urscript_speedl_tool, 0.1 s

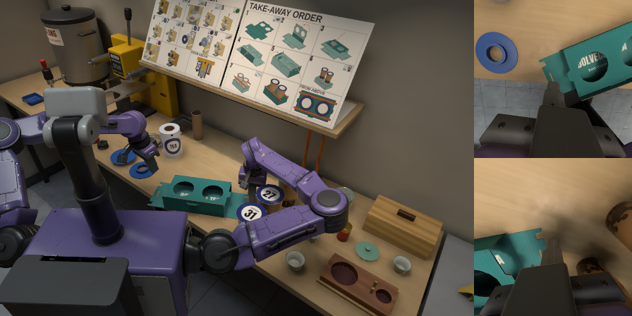R 62 839 834, 0 100 0, 98 0 -19, 0. L -294 746 880, 16 98 12, 74 -4 -68, 0. Base. Camera 867, 1 62 78, 100 -1 0

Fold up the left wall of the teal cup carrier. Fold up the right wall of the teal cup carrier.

speedl(in_tool([0.000, 0.000, 0.000, 0.00, 0.00, 0.00]), a=5) # right
rq_move(255) # right
speedl(in_tool([-0.003, -0.072, 0.155, 0.18, -0.29, -0.96]), a=5) # left
rq_move(255) # left
set_base([0.000, 0.000, 0.00])
